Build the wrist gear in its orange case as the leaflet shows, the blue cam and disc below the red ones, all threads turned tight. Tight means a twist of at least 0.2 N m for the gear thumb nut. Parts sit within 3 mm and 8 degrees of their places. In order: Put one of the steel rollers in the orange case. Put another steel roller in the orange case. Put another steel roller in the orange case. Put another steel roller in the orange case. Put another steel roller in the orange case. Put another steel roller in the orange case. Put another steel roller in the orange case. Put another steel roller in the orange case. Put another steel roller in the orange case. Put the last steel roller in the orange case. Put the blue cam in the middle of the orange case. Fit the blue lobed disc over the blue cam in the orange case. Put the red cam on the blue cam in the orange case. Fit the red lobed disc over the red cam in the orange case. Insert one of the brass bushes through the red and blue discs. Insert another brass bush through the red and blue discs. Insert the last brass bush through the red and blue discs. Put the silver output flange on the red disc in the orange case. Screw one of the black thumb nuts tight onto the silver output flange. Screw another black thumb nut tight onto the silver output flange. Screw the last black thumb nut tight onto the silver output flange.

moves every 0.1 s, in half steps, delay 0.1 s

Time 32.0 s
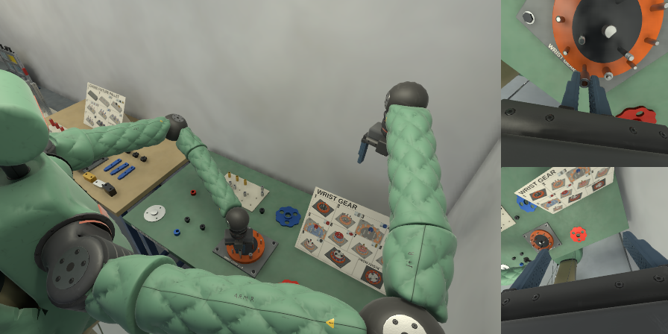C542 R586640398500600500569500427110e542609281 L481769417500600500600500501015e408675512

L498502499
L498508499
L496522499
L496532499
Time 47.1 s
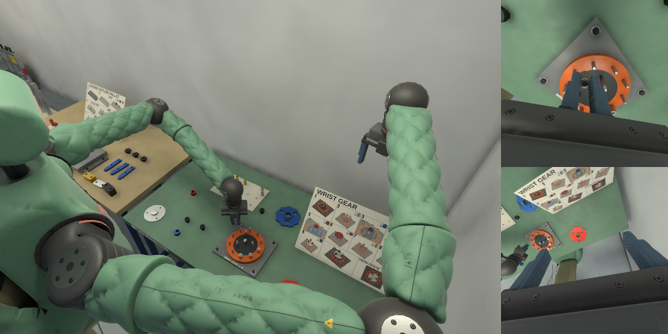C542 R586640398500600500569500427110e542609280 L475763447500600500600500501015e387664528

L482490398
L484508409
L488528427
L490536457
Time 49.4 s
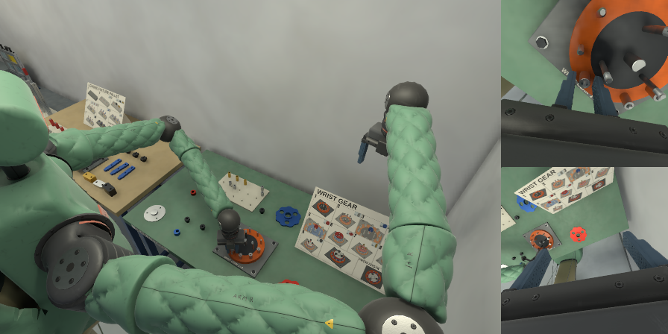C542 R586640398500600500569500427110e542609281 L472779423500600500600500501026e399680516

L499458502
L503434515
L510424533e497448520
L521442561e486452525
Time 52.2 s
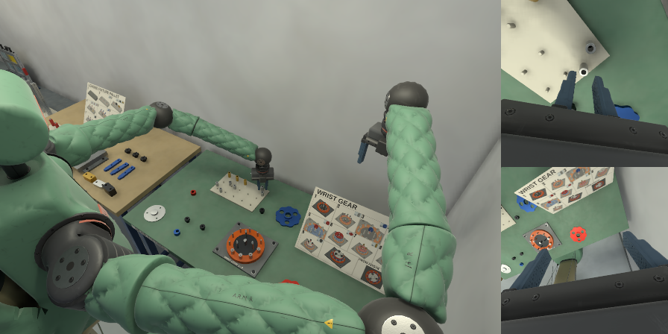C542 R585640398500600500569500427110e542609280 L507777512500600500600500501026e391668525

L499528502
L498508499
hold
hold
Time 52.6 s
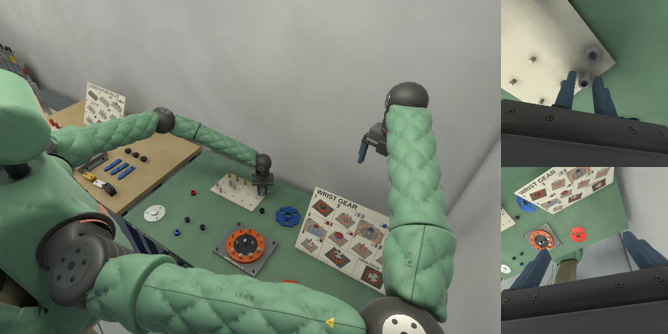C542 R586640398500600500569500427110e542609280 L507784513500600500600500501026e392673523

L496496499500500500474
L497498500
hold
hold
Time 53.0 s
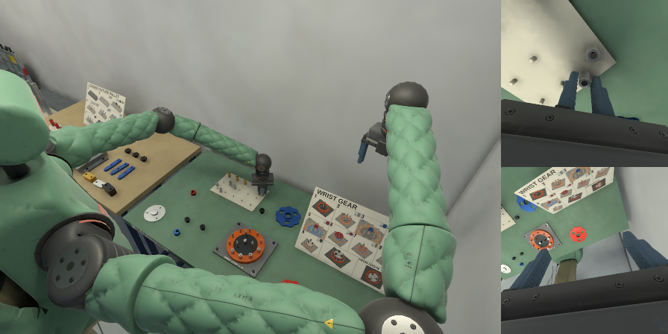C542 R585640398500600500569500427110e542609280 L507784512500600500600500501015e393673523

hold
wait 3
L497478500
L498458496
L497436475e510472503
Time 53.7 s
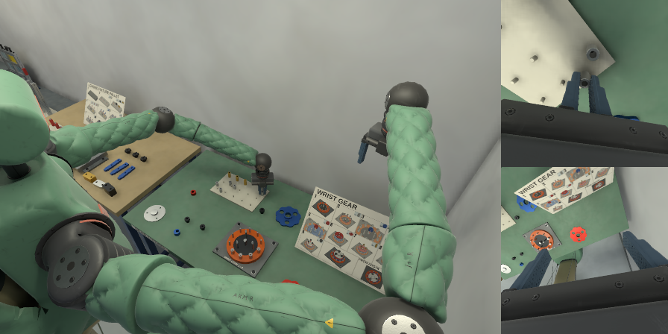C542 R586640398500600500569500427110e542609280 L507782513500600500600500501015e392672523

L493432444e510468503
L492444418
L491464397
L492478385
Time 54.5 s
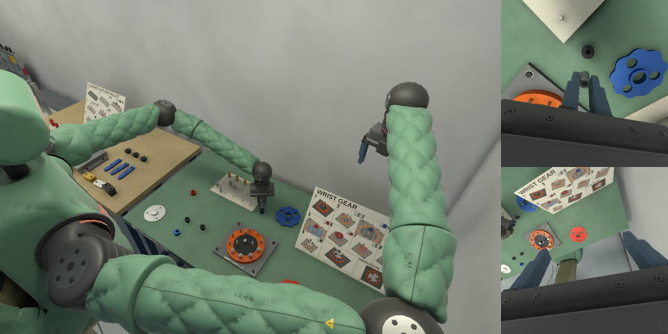C542 R586640398500600500569500427110e542609280 L506767476500600500600500501015e396664523

L489484386
L491482384
L491484384
L491494387
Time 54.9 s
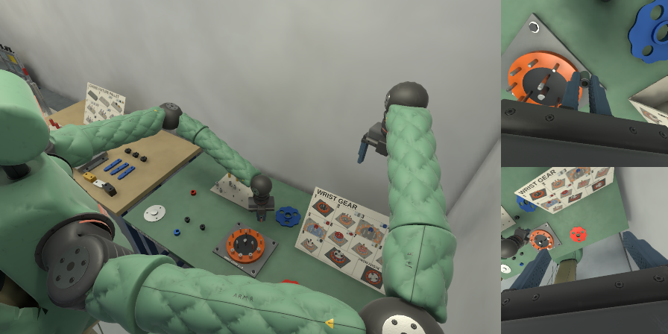C542 R585640398500600500569500427110e542609280 L504764452500600500600500501015e404665519

L491508400e551520456
L493522434
L497528475
L495520496
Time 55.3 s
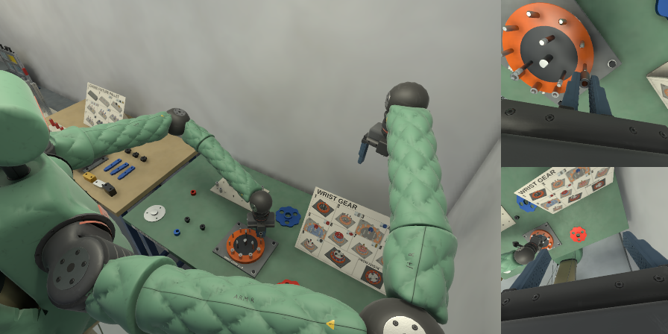C542 R586640398500600500569500427110e542609281 L503767434500600500600500501015e412668512

hold
hold
hold
L498502499
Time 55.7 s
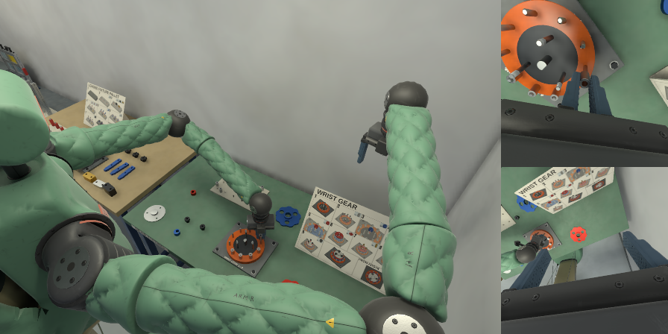C542 R585640398500600500569500427110e542609281 L503769434500600500600500501015e412670511

L500510497501500498500
L498524499
L497532500
L497534500
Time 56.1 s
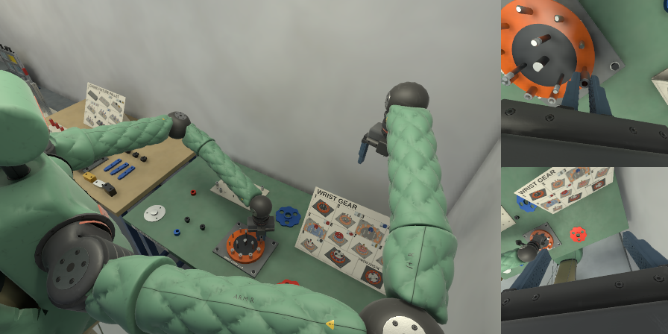C542 R586640398500600500569500427110e542609280 L503773434500600501600500501015e413671510

L497530500500500500511
L497518500
hold
hold
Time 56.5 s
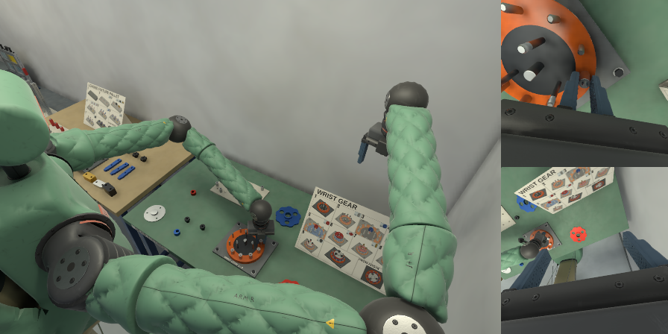C542 R586640398500600500569500427110e542609281 L503779434500600500600500501026e413675509

hold
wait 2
L496478499
L496456502
L498432519
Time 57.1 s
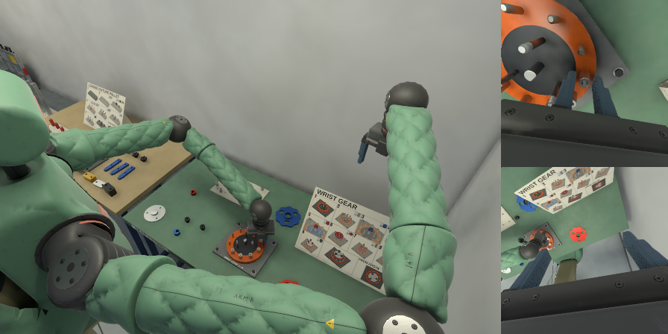C542 R586640398500600500569500427110e542609281 L503777434500600501600500501026e413675509

L498424542
L501442577
L500472601
L501492617
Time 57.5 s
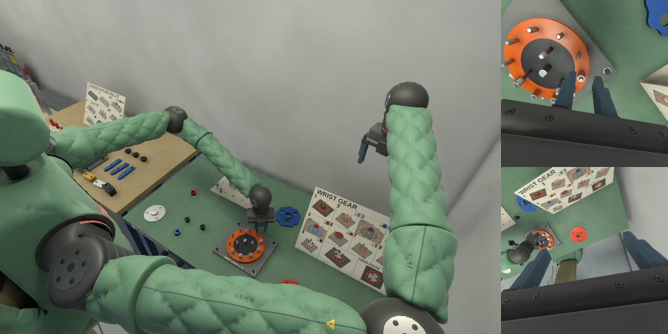C542 R586640398500600500569500427110e542609281 L504764442500600501600500501026e409666515

L502498612
L505502615
L505502612
L502500615500500500500
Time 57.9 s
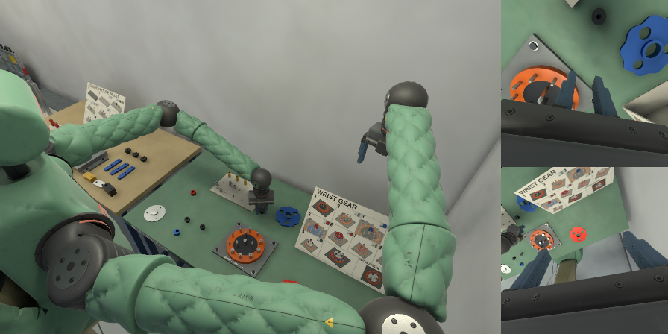C542 R585640398500600500569500427110e542609280 L505764467500600500600500501026e399664522

L501500614
L501500617
L503500614
L505500615e498504499
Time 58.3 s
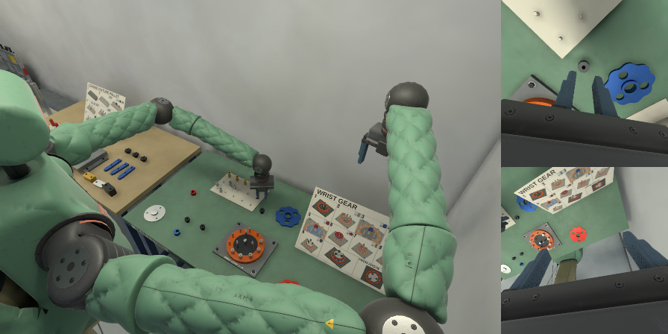C542 R586640398500600500569500427110e542609280 L506765491500600500600500501026e392663526

L505504612e504506495
L502514605e509514492
L500526596
L499532560
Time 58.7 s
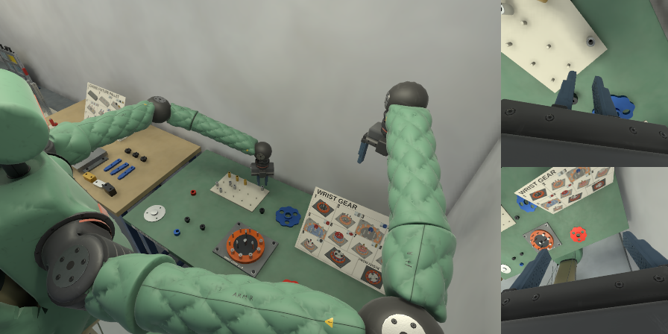C542 R586640398500600500569500427110e542609280 L507766514500600500600500501026e390662527

L499530524
L499518502
hold
L497498498
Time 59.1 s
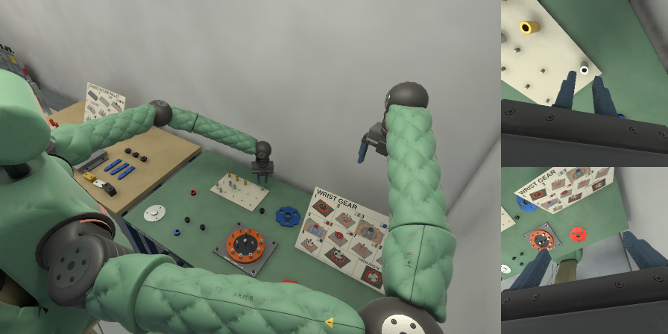C542 R586640398500600500569500427110e541609280 L508773523500600500600500501026e390666526

hold
hold
hold
L497532500
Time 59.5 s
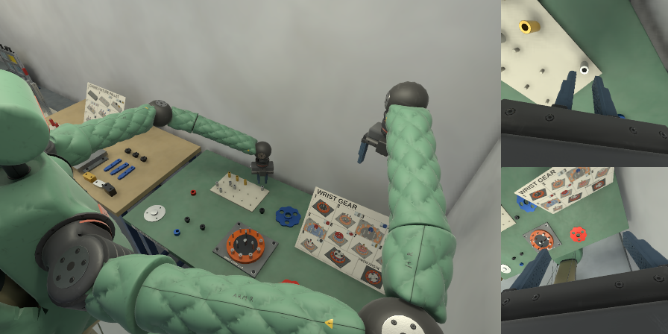C542 R585640398500600500569500427110e542609280 L508773522500600500600500501026e390666526

L497562500
L496560499
L499528502
L497510500
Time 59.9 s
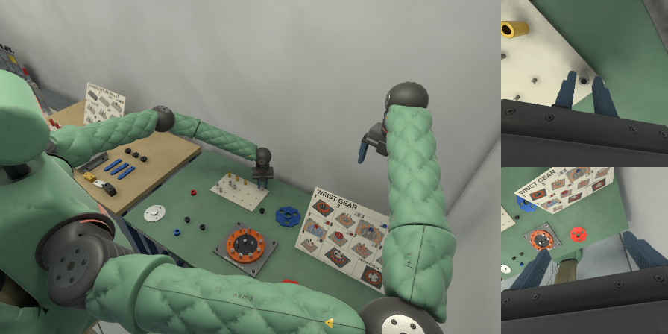C542 R586640398500600500569500427110e542609280 L508783523500600500600500501026e392672524

hold
L496496499
L497496498498500499474
hold
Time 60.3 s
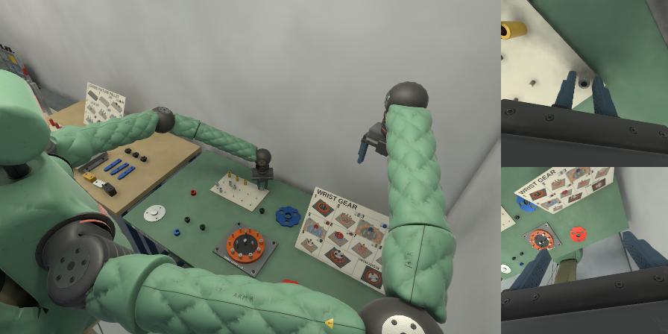C542 R585640398500600500569500427110e542609280 L508784523500600500600500501026e392673523

hold
hold
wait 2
L497480500
L495460496
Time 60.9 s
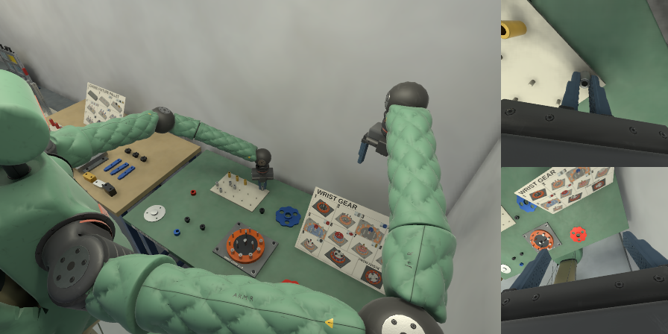C542 R586640398500600500569500427110e542609280 L508784522500600500600500501015e392673523

L489440479
L476434456
L465444430
L457462409500498500500
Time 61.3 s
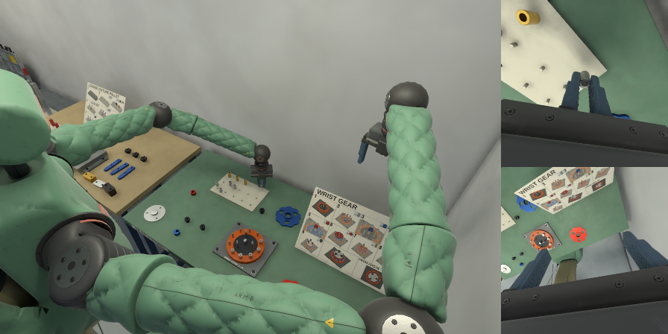C542 R586640398500600500569500427110e541609280 L506774518501600500600499501015e388667527

L451478397
L452482398
L452484398499498502500e504498498
L452486398e511498496
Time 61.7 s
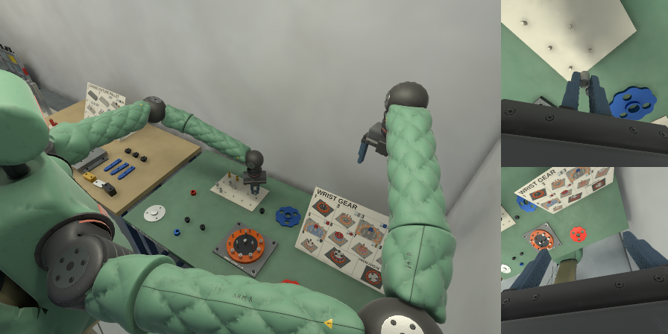C542 R585640398500600500569500427110e542609280 L497768498501600500600499502015e383663530

L451486397499498502500
L449484395
L451482397500498500500
L452484398
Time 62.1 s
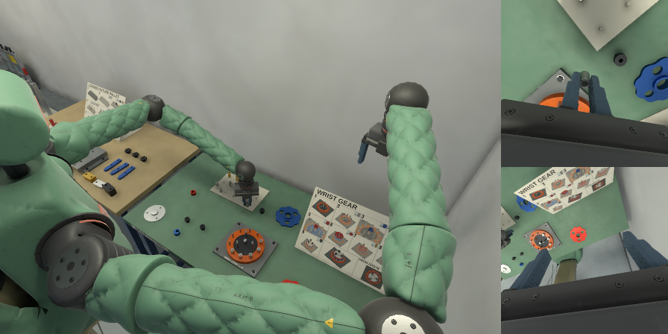C542 R586640398500600500569500427110e542609280 L487765476500600500600500503015e383662531

L452486398
L451486399499498502500
L451486397e532514482
L452488398500498500500e532516482
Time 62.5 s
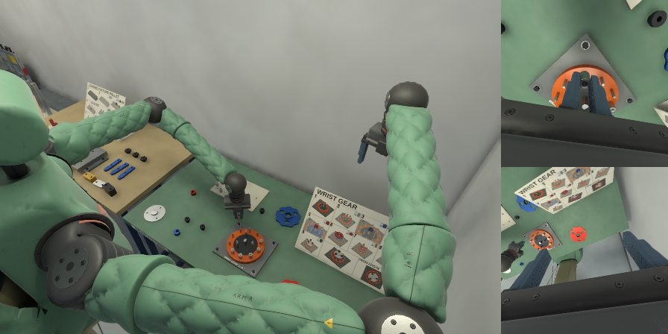C542 R585640398500600500569500427110e542609280 L478763455500600500600500504015e385664529

L456506406e534528476
L463526424e530536475
L477534455
L489532484
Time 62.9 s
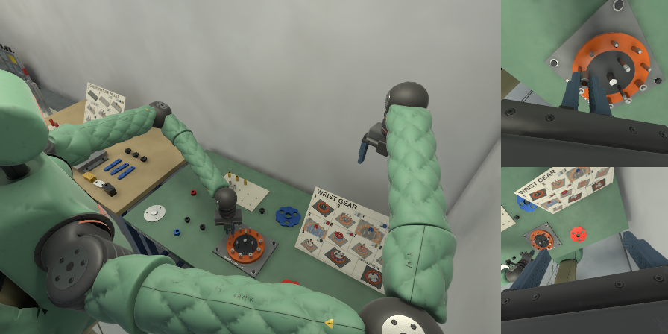C542 R586640398500600500569500427110e542609280 L469764435500600500600500505015e391668525

L496518502
L496506502
hold
hold
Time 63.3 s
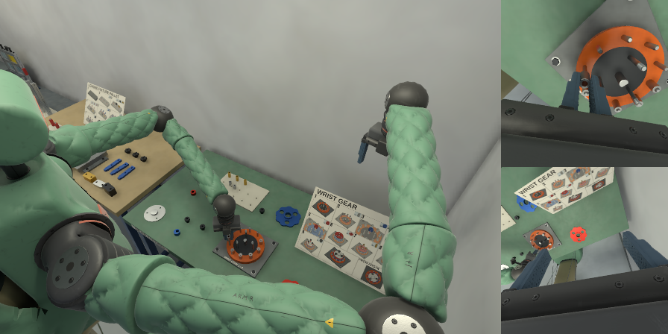C542 R586640398500600500569500427110e542609281 L468769434500600500600500505015e391672524

L498502499500498500500
L500512497
L498524499
L497532500
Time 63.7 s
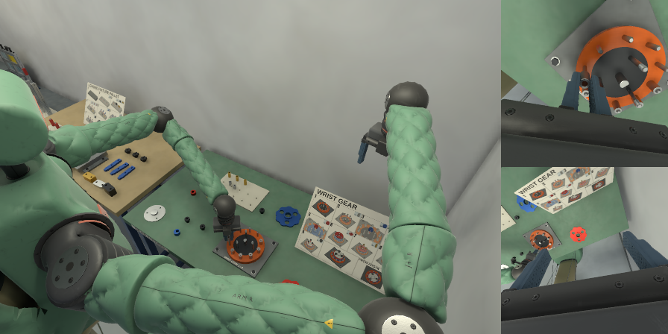C542 R586640398500600500569500427110e542609280 L468770433500600500600500506015e391673524

L497534500
L496530499500500500511
L496520499
hold
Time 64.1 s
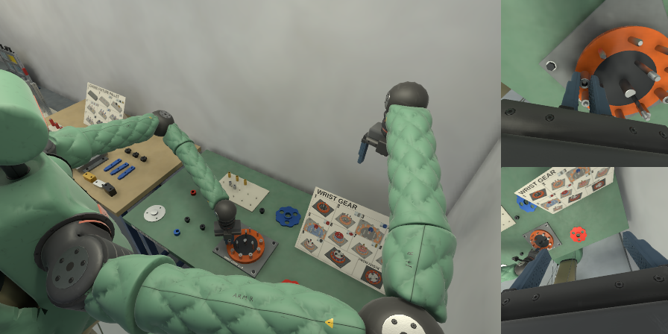C542 R586640398500600500569500427110e542609281 L468777433500600500600500506015e391677522

hold
hold
hold
hold
L497478500
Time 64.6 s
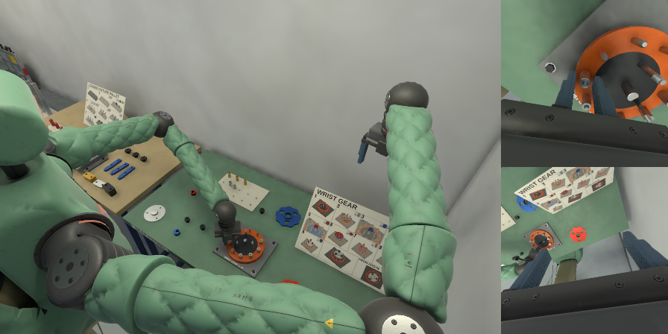C542 R586640398500600500569500427110e542609280 L468779433500600500600500506026e391677522

L496456502
L493432520
L488424541500502500500
L484440576
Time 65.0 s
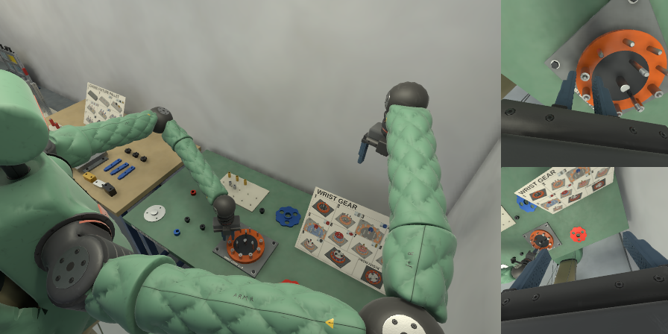C542 R586640398500600500569500427110e542609281 L468769436500600500600500506026e390673524

L477472599500502500500e440458539
L475494612e432468536
L475500615500502500500e430474532
L476500613e435478526
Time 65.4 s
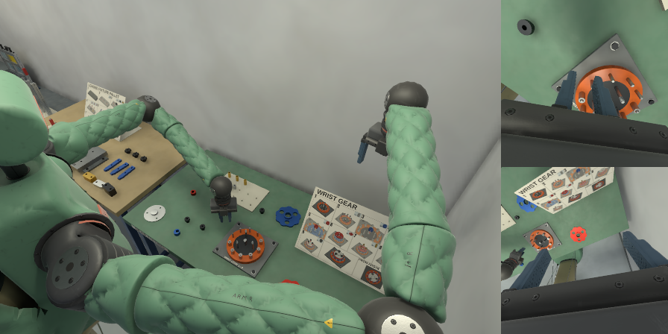C542 R585640398500600500569500427110e542609281 L464763456500600500600500505026e377664533

L476502613500502500500
L477500611
L475502615500502500500
L477500611
